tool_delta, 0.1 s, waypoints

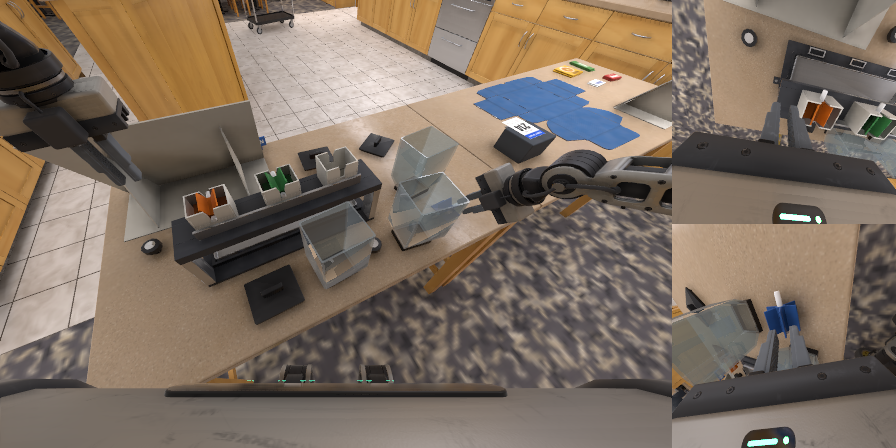R 321 422 359, -25 87 44, 43 50 -75, 17. L -329 239 267, 1 100 0, 90 -1 44, 12. Base. Head 0 54. Camera 1291, 0 81 58, 100 0 0

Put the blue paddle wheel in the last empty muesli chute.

R499498520500500499500 L500500501 B500500500
